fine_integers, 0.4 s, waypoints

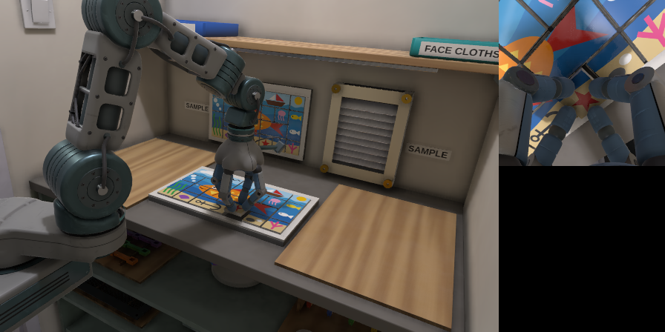R 425 -280 51, 0 0 -100, -100 3 0, 28, tips 0 -24 155, 24 0 155, 0 22 155, -23 0 155. Base. Camera -266 -631 455, 84 40 -37, 45 -89 6
42492,-28001,5114,-21913,22480,-13,2760,0,-2419,15536,2376,0,15541,0,2241,15523,-2276,0,15548,0,0,0

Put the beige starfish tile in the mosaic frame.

42392,-28179,5086,-21846,22611,10,1286,0,-1374,15040,484,0,14627,0,495,14612,-428,0,14598,-3,0,-2
